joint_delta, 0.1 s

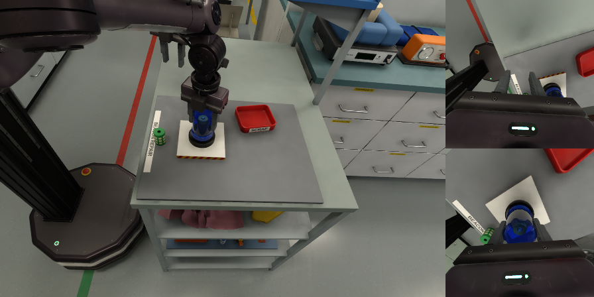R joints 107 8 -120 80 -66 21 -86, 528 -30 944, 0 0 -100, 92 -38 0, 57. L joints 129 34 -127 117 -64 22 -121, 427 148 1014, 0 0 -100, 94 -34 0, 40. Torso joints 748. Base. Camera 530 -503 1436, 9 61 -79, 99 0 11

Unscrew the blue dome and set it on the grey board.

R520492472508528521347493 B500500500
